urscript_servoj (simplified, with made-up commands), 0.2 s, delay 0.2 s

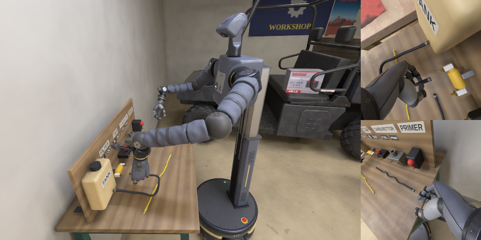R joints 15 52 -22 101 83 -66 36, 465 -227 106, -36 68 -64, 90 8 -42, 21, tips 15 29 124, 21 65 125, 4 65 125, -12 65 122, -27 68 110. L joints 70 48 -89 72 80 -64 115, 617 308 65, 12 -64 -76, -11 -77 63, 0, tips 18 -36 106, 19 -55 109, 6 -45 63, -10 -43 56, -22 -42 51. Torso joints 830. Base. Camera 492 964 655, -12 -89 -44, -99 15 -2
right: servoj([0.2700, 0.9095, -0.3841, 1.7661, 1.4465, -1.1584, 0.6342])
right: rq_move(199)
right: set_thumb([0.015, 0.029, 0.124])
right: set_index([0.021, 0.065, 0.125])
right: set_middle([0.004, 0.065, 0.125])
right: set_ring([-0.012, 0.065, 0.122])
right: set_little([-0.027, 0.068, 0.110])
left: servoj([1.2224, 0.8417, -1.5479, 1.2534, 1.3919, -1.1092, 2.0011])
left: rq_move(255)
left: set_thumb([0.018, -0.036, 0.106])
left: set_index([0.019, -0.055, 0.109])
left: set_middle([0.006, -0.045, 0.063])
left: set_ring([-0.010, -0.043, 0.056])
left: set_little([-0.022, -0.042, 0.051])
set_torso([0.830])
set_base([0.000, 0.000, 0.0000])

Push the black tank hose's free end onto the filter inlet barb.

right: rq_move(200)
right: set_thumb([0.015, 0.029, 0.125])
right: set_index([0.021, 0.065, 0.126])
right: set_middle([0.004, 0.064, 0.125])
right: set_ring([-0.012, 0.066, 0.122])
right: set_little([-0.027, 0.067, 0.110])
left: servoj([1.2210, 0.7938, -1.5284, 1.1578, 1.4155, -1.1144, 1.9975])
left: set_thumb([0.019, -0.049, 0.098])
left: set_index([0.022, -0.041, 0.100])
left: set_middle([0.006, -0.046, 0.062])
left: set_ring([-0.010, -0.043, 0.055])
left: set_little([-0.022, -0.043, 0.050])
set_base([0.000, 0.000, -0.0003])
